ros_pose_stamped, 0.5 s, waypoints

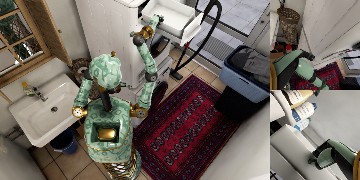R 401 -247 1646, 65 -53 -54, 43 -33 84, 1, tips 13 29 104, 17 42 105, 3 43 105. L 344 -59 1129, 33 -85 -42, -63 -52 58, 81, tips 13 10 103, 18 -89 104, 3 -90 105. Camera -458 -127 2267, 55 1 -83, 2 -100 0
right_pose: {position: {x: 0.4006, y: -0.2470, z: 1.6457}, orientation: {x: 0.789, y: 0.385, z: 0.199, w: 0.435}}
right_gripper: {position: 0.0014}
right_thumb: {thumb_x: 0.0134, thumb_y: 0.0286, thumb_z: 0.1039}
right_index: {index_x: 0.0172, index_y: 0.0425, index_z: 0.1050}
right_middle: {middle_x: 0.0032, middle_y: 0.0427, middle_z: 0.1050}
left_pose: {position: {x: 0.3437, y: -0.0592, z: 1.1291}, orientation: {x: 0.814, y: -0.214, z: 0.316, w: 0.439}}
left_gripper: {position: 0.0806}
left_thumb: {thumb_x: 0.0127, thumb_y: 0.0103, thumb_z: 0.1033}
left_index: {index_x: 0.0178, index_y: -0.0891, index_z: 0.1042}
left_middle: {middle_x: 0.0034, middle_y: -0.0896, middle_z: 0.1052}

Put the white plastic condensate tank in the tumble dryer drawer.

right_pose: {position: {x: 0.4021, y: -0.2473, z: 1.6434}, orientation: {x: 0.786, y: 0.389, z: 0.209, w: 0.432}}
right_gripper: {position: 0.0000}
right_thumb: {thumb_x: 0.0132, thumb_y: 0.0347, thumb_z: 0.1031}
right_index: {index_x: 0.0170, index_y: 0.0379, index_z: 0.1036}
right_middle: {middle_x: 0.0034, middle_y: 0.0429, middle_z: 0.1038}
left_pose: {position: {x: 0.3437, y: -0.0590, z: 1.1293}, orientation: {x: 0.813, y: -0.215, z: 0.315, w: 0.440}}
